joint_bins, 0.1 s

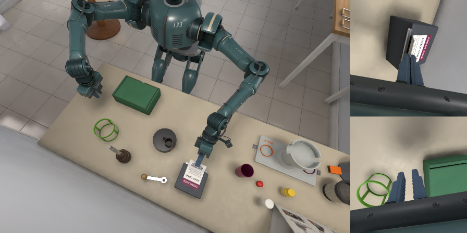R joints 117 17 -118 61 -62 94 122, 563 -165 938, -6 -13 -99, -100 -6 7, 14. L joints 96 59 -99 80 74 -46 -61, 663 396 882, 71 0 -70, 70 0 71, 0. Torso joints 250. Base. Camera 805 338 1612, -38 -15 -91, -40 92 1

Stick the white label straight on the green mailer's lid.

128 128 128 128 128 128 128 33 129 128 128 127 129 127 127 6 128 128 128 128
